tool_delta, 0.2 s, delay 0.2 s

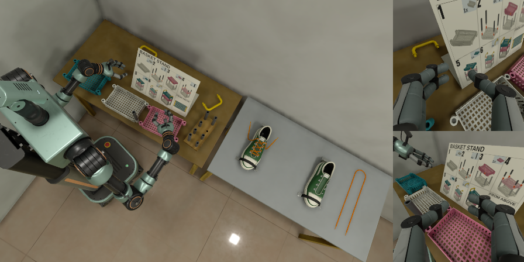R -68 1380 502, -25 38 89, 96 2 26, 34, tips 0 -26 146, 12 25 147, -12 25 146. L -306 1415 782, 69 64 33, 43 0 -90, 34, tips 0 26 145, 12 -25 146, -12 -25 147. Base. Camera 1607, 9 96 28, 100 -9 0

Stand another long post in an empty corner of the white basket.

R484599472475504510501t500500500i500500500m500501501 L500500501500500500499t500500500i500500500m500500500 B500500500
